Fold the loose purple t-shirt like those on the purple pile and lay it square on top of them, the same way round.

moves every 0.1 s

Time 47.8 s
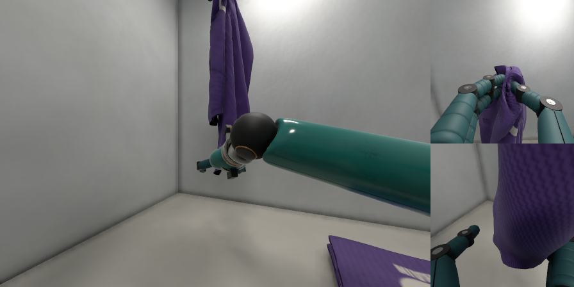C500 R503520359480538590598500522074t500454646i512545647m488545647e577514268 L502382359546500589589500454003t500518644i512498645m488497646e429438289 E510500

hold
hold
hold
hold
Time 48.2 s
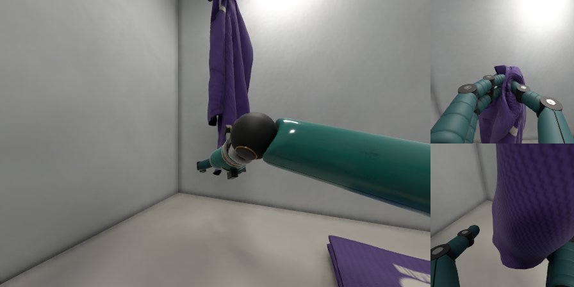C500 R503520359480538590598500522074t500454646i512545647m488545647e577514268 L502382359546500589589500454003t500518644i512498645m488497646e429438289 E510500

hold
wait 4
R498499493t500501500i500498500m500498500
R496498487t500505500i500495500m500495500
R497498490
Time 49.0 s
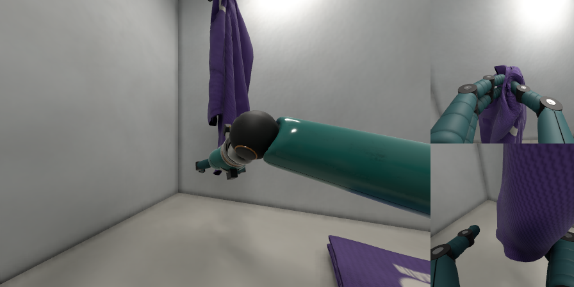C500 R502519356480538590598500522071t500455646i512543647m488543647e577515268 L502382359546500589589500454003t500518644i512498645m488497646e429438289 E510500

Rt500505500i500495500m500495500
Rt500505500i500495500m500495500
Rt500505500i500495500m500495500
Rt500505500i500495500m500495500
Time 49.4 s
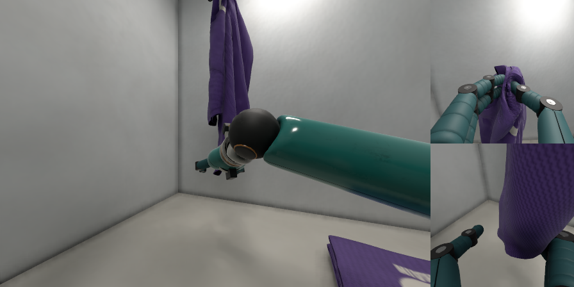C500 R502519356480538590598500522059t500462646i512537647m488537647e577515268 L502382359546500589589500454003t500518644i512498645m488497646e429438289 E510500

Rt500505500i500495500m500495500
Rt500505500i500495500m500495500
Rt500505500i500495500m500495500
Rt500505500i500495500m500495500
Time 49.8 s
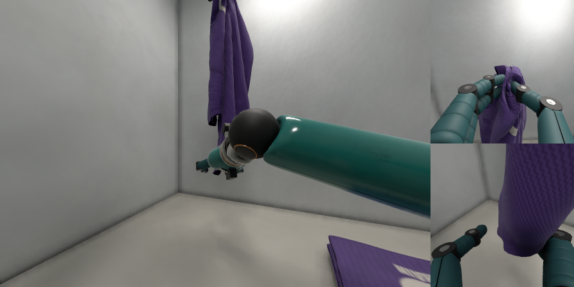C500 R502519356480538590598500522048t500467646i512532647m488532647e577515268 L502382359546500589589500454003t500518644i512498645m488497646e429438289 E510500

Rt500505500i500495500m500495500
Rt500505500i500495500m500495500
Rt500505500i500495500m500495500
Rt500505500i500495500m500495500
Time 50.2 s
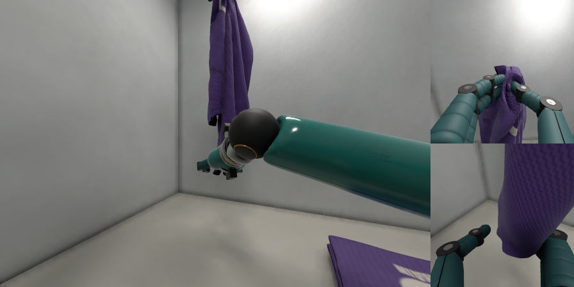C500 R502519356480538590598500522036t500473646i512526647m488526647e577515268 L502382359546500589589500454003t500518644i512498645m488497646e429438289 E510500

Rt500505500i500495500m500495500
Rt500505500i500495500m500495500
Rt500505500i500495500m500495500
Rt500505500i500495500m500495500
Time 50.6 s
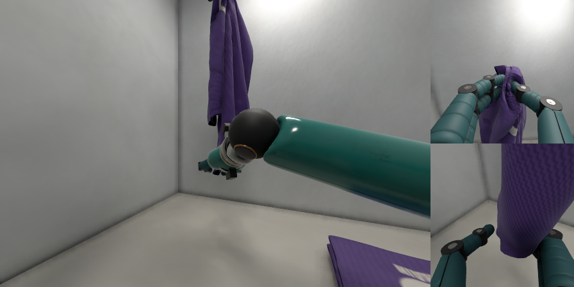C500 R502519356480538590598500522024t500479646i512521647m488521647e577515268 L502382359546500589589500454003t500518644i512498645m488497646e429438289 E510500

Rt500505500i500495500m500495500
Rt500505500i500495500m500495500
Rt500505500i500495500m500495500
Rt500505500i500495500m500495500
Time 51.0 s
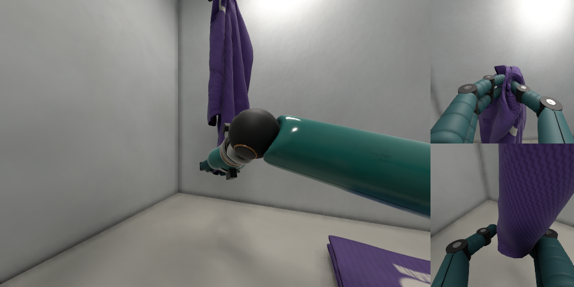C500 R502519356480538590598500522013t500485646i512515647m488515647e577515268 L502382359546500589589500454003t500518644i512498645m488497646e429438289 E510500

Rt500505500i500495500m500495500
Rt500505500i500495500m500495500
Rt500505500i500495500m500495500
Rt500505500i500494500m500494500
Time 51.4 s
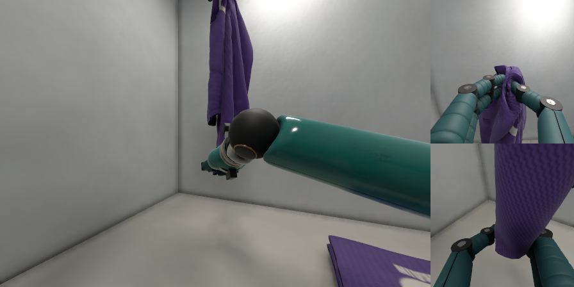C500 R502519356480538590598500522001t500491646i512509647m488509647e577515268 L502382359546500589589500454003t500518644i512498645m488497646e429438289 E510500

Rt500505500i500494500m500494500
Rt500506500i500494500m500494500
Rt500506499i500493499m500493499
Rt500508497i500493497m500493497
Rt500521489i500483492m500483492
Rt500531480i500475486m500474486
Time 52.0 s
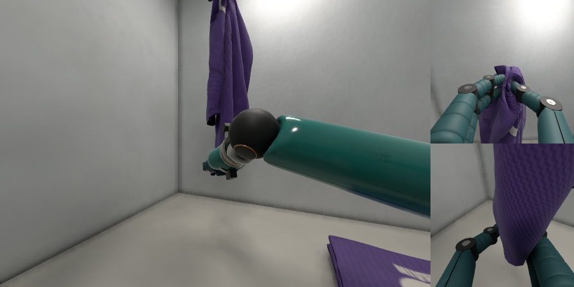C500 R502519356480538590598500522000t500494647i512505648m488505648e577515268 L502382359546500589589500454003t500518644i512498645m488497646e429438289 E510500

Rt500534476i500472483m500472483
hold
Ri500473484
hold
Rt500532478
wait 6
R503498496 L498501501499500500500
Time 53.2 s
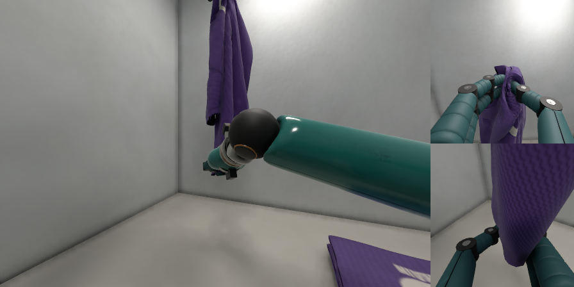C500 R502519356480538590598500522000t500496646i512504647m488504647e577515268 L502382359546501589589500454003t500518644i512498645m488497646e429438289 E510500

R507494492501501500500e508498498 L495503503
R511491488e512497497 L492504505498499501500
R514488484500501500500e515497496 L491507507498499501500
R517485480499502500500e516497495 L490509509497499501500
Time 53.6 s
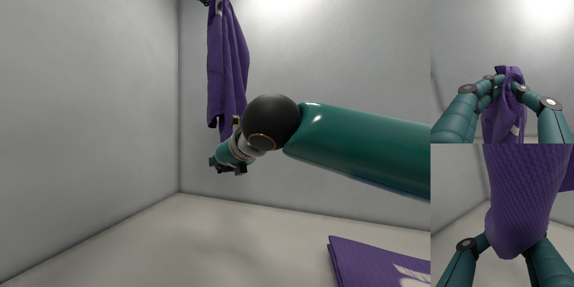C500 R507515349482537591598500520000t500496646i512504647m488504647e582515266 L499385362545504589589500455003t500518644i512498645m488497646e427439289 E510500

R519482479500502500500e517495495 L488512510497499501500
R519479479500502500500e517493495 L487512509497499502500
R518480479500502500500e516493496 L488515509496499502500
R516479480500502500500e514492497 L489515508496499501500
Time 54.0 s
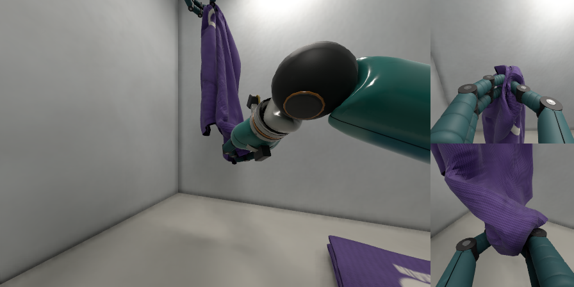C500 R515506340484537591599500517000t500496646i512504647m488504647e589512264 L493391366543510590590500457003t500518644i512498645m488497646e424441290 E510500

R516479482500502500500e512491497 L489516508497499501500
R515478485500502500500e510489498 L489516507497499502500
R514478486500502500500e509488500 L490517507497499502500
R512478488500502500500e507488501 L492519506496499502500
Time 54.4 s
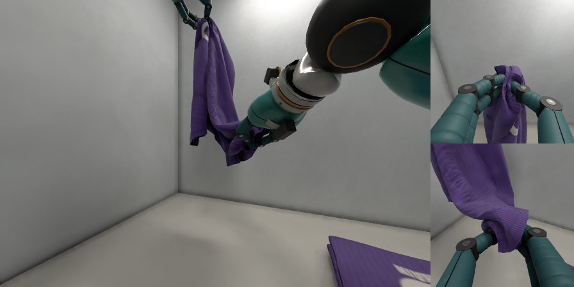C500 R522497333487537592599500514000t500496646i512504647m488504647e594508263 L489399369542515590591500458003t500518644i512498645m488497646e421444290 E510500

R511477491500502500500e505487502 L493519505496499501500
R510475493501502500500e504485503 L493517504496499501500
R509477494 L493521505495500502500
R509476495501501500500 L493521504495500502500
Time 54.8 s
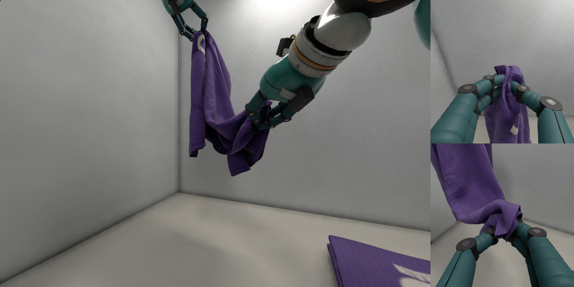C500 R526486330488536592599500512000t500496646i512504647m488504647e596502264 L486407371541522589591500458003t500518644i512498645m488497646e418447291 E510500

R509474495501502500500 L493521503495499502500
R508474494501502500500 L493524503494499502500
R508473494e503482502 L493525504494500502500
R508473495501501500500e504481502 L493527504495500502500
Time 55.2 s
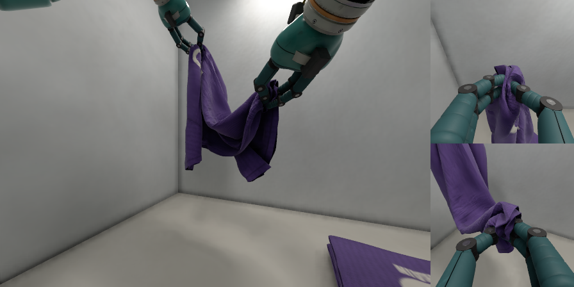C500 R530474328490535593599500510000t500496646i512504647m488504647e597495265 L483418373539531587591499459003t500518644i512498645m488497646e415451291 E510500

R508473496e502481502 L494527503495500502500
R507473496501501500500e500482503 L494529503494499502500
R507471496e499481503 L494528502495499502500
R506471496501502500500e499481503 L494531502495500503500
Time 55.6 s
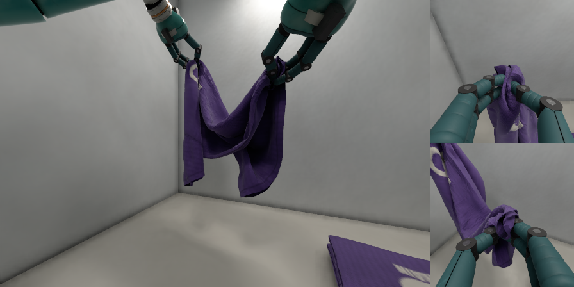C500 R533462326492534594600500509000t500496646i512504647m488504647e598487266 L480431374537539585592500460003t500518644i512498645m488497646e411455292 E510500

R506470496 L495532502495500503500
R505469497501501500500 L495532502495499502500
R505470498501501500500 L495535502494499502500
R504469497502501500500 L496535501494500502500
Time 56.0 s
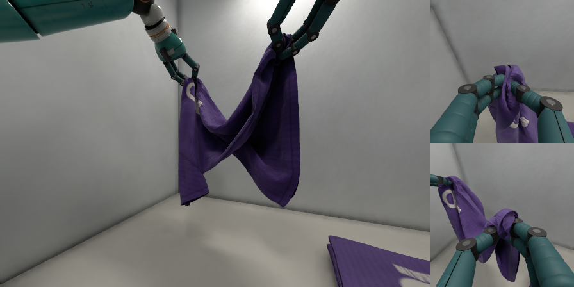C500 R535449325493533594600500507000t500496646i512504647m488504647e596479268 L478446375535547581592500461003t500518644i512498645m488497646e407461292 E510500

R504468497501502500500 L496535501495500502500
R503468498501502500500e496475501 L496536500495499502500
R502468499 L496537500495499502500
R502470499501501500500 L497535500495500502500
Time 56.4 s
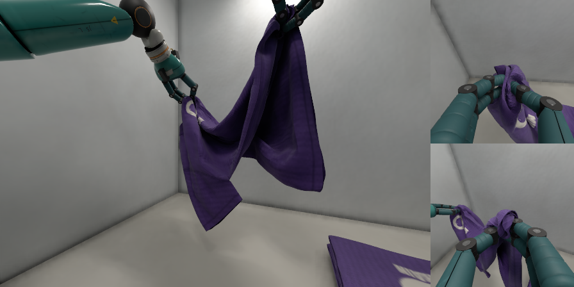C500 R536435324495532595600501505000t500496646i512504647m488504647e594468268 L476462375533554578592500461003t500518644i512498645m488497646e404467292 E510500

R501474499501501500500 L498530499496500502500
R500480500 L499523499497500501500
R500486500 L500516499497500501500
R500493500501500500500 L500508499
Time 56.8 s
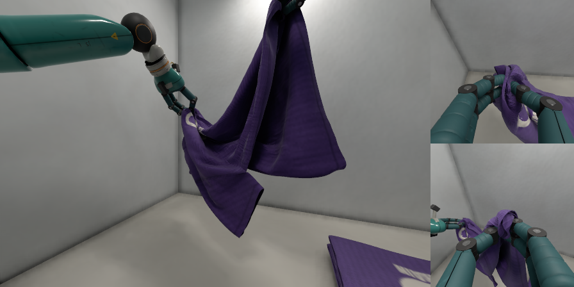C500 R536427324496531595600500504000t500496646i512504647m488504647e592462269 L476471375532558575592500461003t500518644i512498645m488497646e403471292 E510500

R501498500
hold
hold
hold
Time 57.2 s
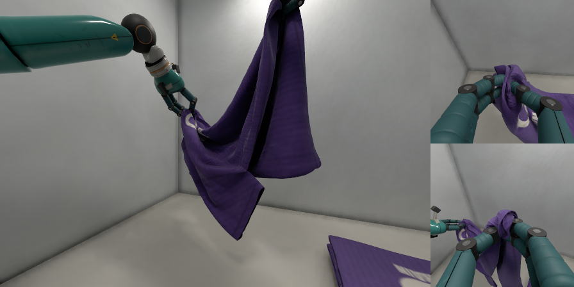C500 R537427324496530595600500504000t500496646i512504647m488504647e592462269 L476472375532558575592500461003t500518644i512498645m488497646e403471291 E510500

hold
hold
hold
hold
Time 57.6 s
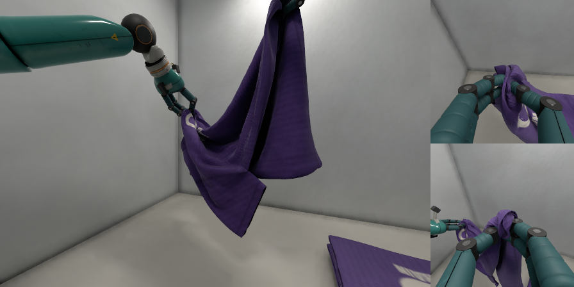C500 R537427324496530595600500504000t500496646i512504647m488504647e592462269 L476472375532558575592500461003t500518644i512498645m488497646e403471291 E510500

hold
hold
hold
hold
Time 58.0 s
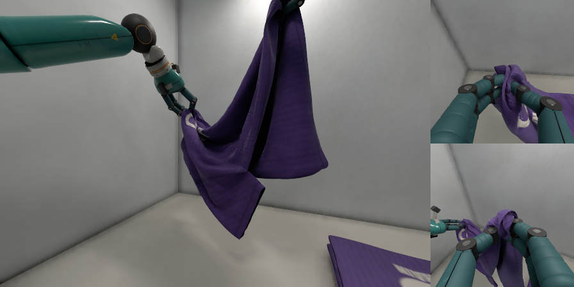C500 R537427324496530595600500504000t500496646i512504647m488504647e592462269 L476472375532558575592500461003t500518644i512498645m488497646e403471291 E510500

hold
hold
hold
hold
hold
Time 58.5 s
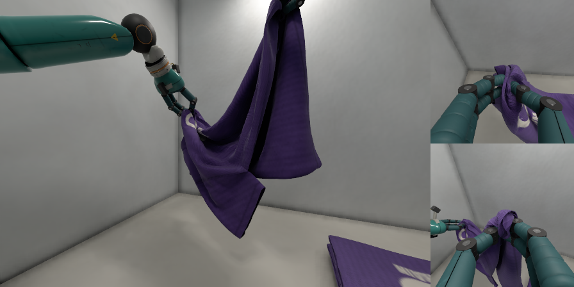C500 R537427324496530595600500504000t500496646i512504647m488504647e592462269 L476472375532558575592500461003t500518644i512498645m488497646e403471291 E510500

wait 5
L500500500t500472485i500520488m500522487
Lt500484493i500505495m500507494
Lt500505500i500481501m500483500
Lt500517501i500470501m500473500
Lt500520502i500470501m500471500
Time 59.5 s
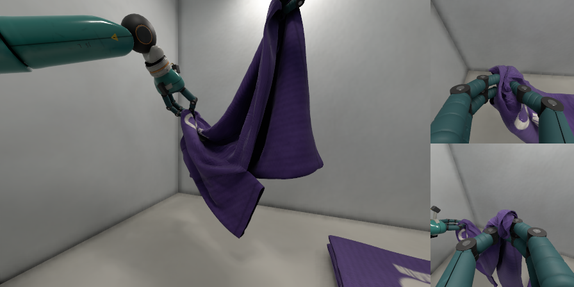C500 R537427324496530595600500504000t500496646i512504647m488504647e592462269 L476472375532558575592500461021t500522644i512484646m488484646e403471292 E510500

Lt500517501i500479500m500477499
Lt500506500i500491500m500490500
Lt500501500i500498500m500498500
L500500500t500498500
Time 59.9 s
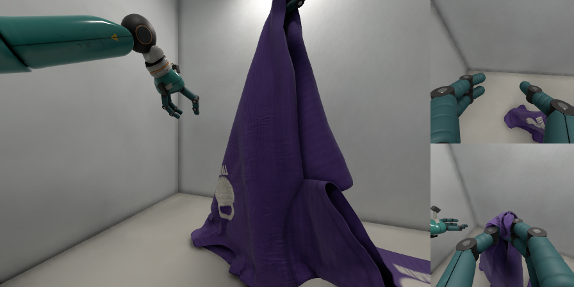C500 R537427324496530595600500504000t500496646i512504647m488504647e592462268 L476472375532558575592500461055t500537645i512465646m488464646e403471291 E510500

hold
hold
hold
hold
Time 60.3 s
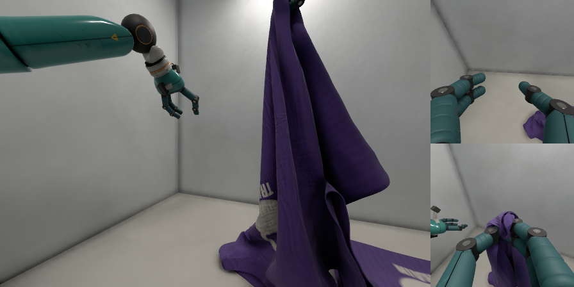C500 R537427324496530595600500504000t500496646i512504647m488504647e592462269 L476472375532558575592500461053t500536645i512465646m488465646e403471292 E510500

hold
hold
hold
hold
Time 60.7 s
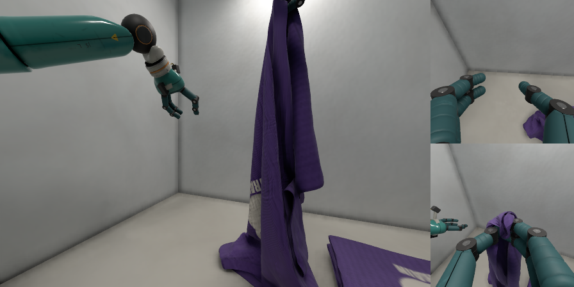C500 R537427324496530595600500504000t500496646i512504647m488504647e592462269 L476472375532558575592500461053t500536645i512465646m488465646e403471292 E510500

hold
hold
hold
hold
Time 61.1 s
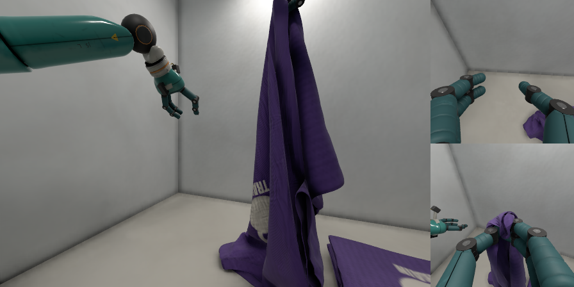C500 R537427324496530595600500504000t500496646i512504647m488504647e592462269 L476472375532558575592500461053t500536645i512465646m488465646e403471292 E510500

hold
hold
hold
hold
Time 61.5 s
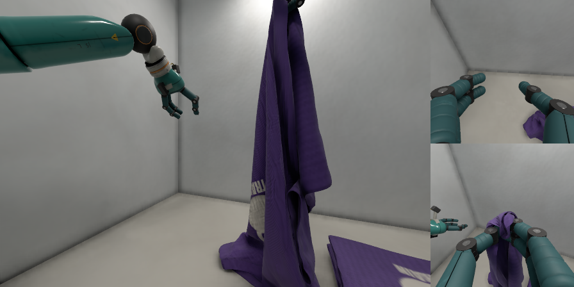C500 R537427324496530595600500504000t500496646i512504647m488504647e592462269 L476472375532558575592500461053t500536645i512465646m488465646e403471292 E510500

R498497501 L499498499501500500500t500501500i500499500
R496493503501499500500 L497495499t500502500i500498500m500499500
R493488505502498500500 L494492497501501499500
R492485506503498500500 L493490496501502499500t500503500i500497500m500497500
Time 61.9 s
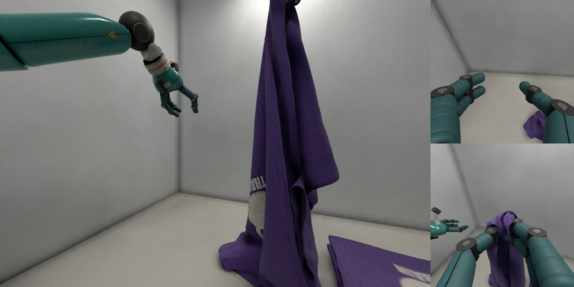C500 R535424325494529595600500506000t500496646i512504647m488504647e590461269 L475470374532557576592500461055t500537645i512464646m488465646e401470291 E510500

R490482507503498500500 L491489495
R489480508503497500500 L490489494501502500500t500504500i500496500m500496500
R489479509504497500500 L490489493502502499500
R490479509504497500500e493489500 L489491493501502499500t500504500i500496500m500496500
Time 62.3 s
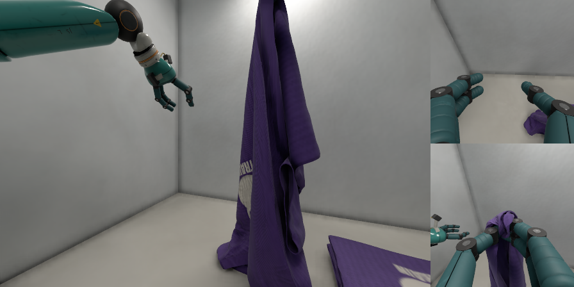C500 R531416329491525596600500510000t500496646i512504647m488504647e586457270 L471465372535555576591500458062t500540645i512461646m488461646e397469288 E510500

R490478508504497501500e493488499 L490492492501502500500
R491477508504497501500 L490493491501502500500t500504500i500496500m500496500
R490478508504497500500 L490494491502502499500
R491478508504497500500 L490498491502503499500t500503500i500496500m500496500
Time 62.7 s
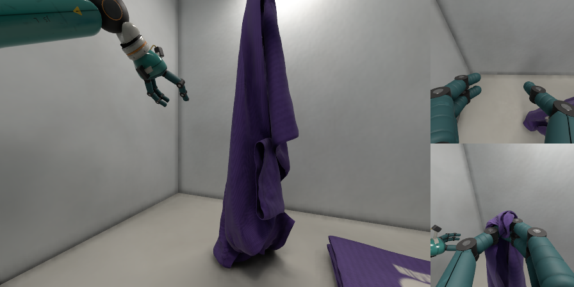C500 R526406333486520597599500514000t500496646i512504647m488504647e582452270 L466462368537553576590500456070t500544645i512457646m488457646e392469285 E510500

R491478508504496501500 L490499490502503499500t500502500
R492477508505496501500 L490499489502504498500t500503500i500497500m500497500
R493478507505496501500 L490500488502505498500
R493477507505496501500 L489502488503505499500t500503500i500497500m500497500
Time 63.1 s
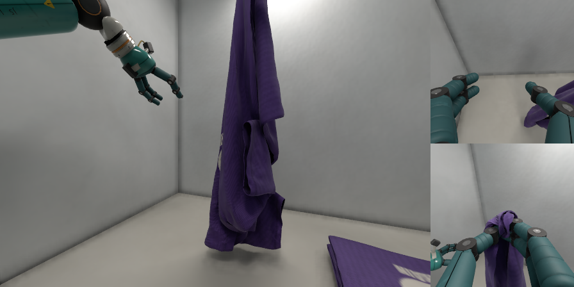C500 R523396336481514597598500520000t500496646i512504647m488504647e578448270 L462462363543550575587500450076t500547645i512454646m488454646e385470280 E510500

R492477508505496501500 L489503488503504499500
R493477508505497501500 L489504487503504498500t500503500i500497500m500497500
R494477507505497502500 L489505486503505498500
R494477507505496502500 L489505486503505498500t500503500i500497500m500497500
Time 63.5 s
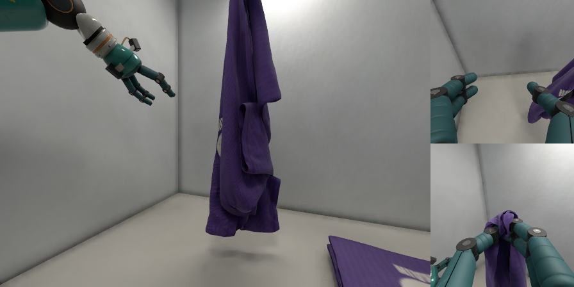C500 R519386340475507597597500525000t500496646i512504647m488504647e573444270 L457464358549546574583500445081t500550645i512451646m488452646e377472272 E510500

R495479506505496501500 L490505487502504498500i500498500
R496482505504497501500 L491506489502504499500
R497486504503498501500e497492497 L494506491502503499500
R498490503502499500500 L496504494501502499500
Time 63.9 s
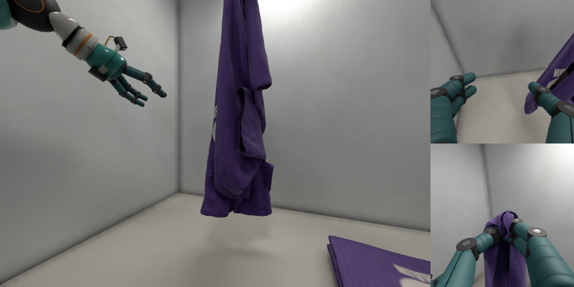C500 R517378342471501596596500529000t500496646i512504647m488504647e571441269 L454466353554542573580500440085t500552645i512450646m488450646e371472264 E510500

L498502497
R499499500 L499500499
R500500501501500501500
hold
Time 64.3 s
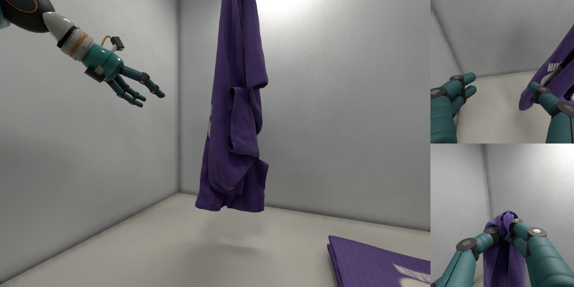C500 R517377342470500596596500530000t500496646i512504647m488504647e570440269 L453467352555542572579500439085t500552645i512450646m488450646e370471263 E510500

hold
hold
hold
hold
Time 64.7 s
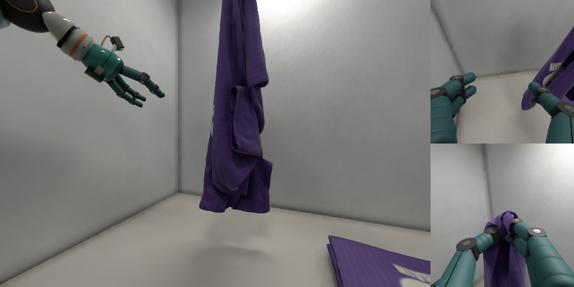C500 R517377342470500596596500530000t500496646i512504647m488504647e570440269 L453467352555542572580500439085t500552645i512450646m488450646e370471263 E510500

hold
hold
hold
hold
